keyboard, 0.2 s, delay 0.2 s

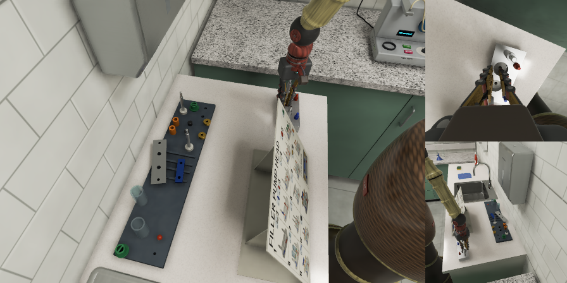R 253 720 710, 0 100 0, 99 0 16, 16. Base. Camera 779, -1 81 59, 100 1 0

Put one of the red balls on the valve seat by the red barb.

> a2 w3
